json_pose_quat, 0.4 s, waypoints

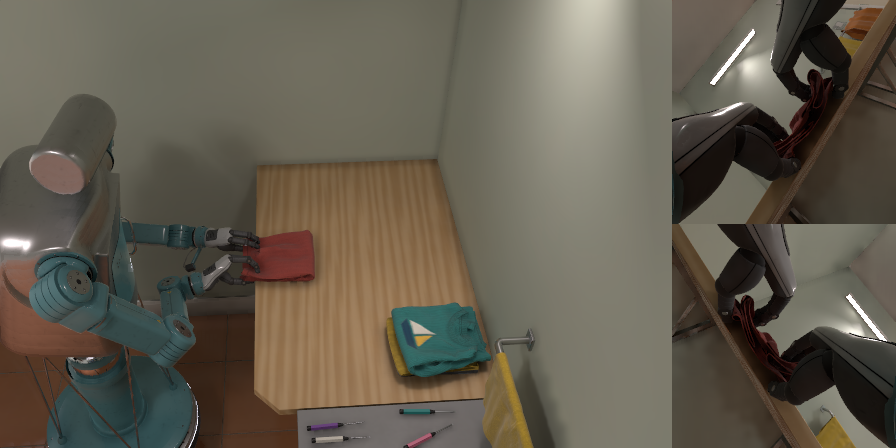R 455 86 773, 90 -5 -44, 43 33 84, 24, tips 16 29 124, 21 68 125, 4 68 125. L 461 193 773, 90 -5 -43, -39 37 -84, 24, tips 16 -27 124, 21 -68 126, 4 -66 125. Base. Camera 500 -1177 2220, 10 70 -71, 99 -13 2
{"right": {"position": [0.455, 0.086, 0.773], "rotation": [0.442, 0.503, 0.684, 0.288], "gripper": 0.024, "thumb": [0.016, 0.029, 0.124], "index": [0.021, 0.068, 0.125], "middle": [0.004, 0.068, 0.125]}, "left": {"position": [0.461, 0.193, 0.773], "rotation": [0.428, -0.462, 0.709, -0.316], "gripper": 0.024, "thumb": [0.016, -0.027, 0.124], "index": [0.021, -0.068, 0.126], "middle": [0.004, -0.066, 0.125]}, "base": [0.000, 0.000, 0.000]}

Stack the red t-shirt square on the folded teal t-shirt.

{"right": {"position": [0.452, 0.088, 0.778], "gripper": 0.014, "thumb": [0.015, 0.034, 0.124], "index": [0.021, 0.061, 0.126], "middle": [0.004, 0.061, 0.125]}, "left": {"position": [0.458, 0.191, 0.778], "gripper": 0.001, "thumb": [0.017, -0.049, 0.118], "index": [0.021, -0.052, 0.121], "middle": [0.004, -0.059, 0.123]}}
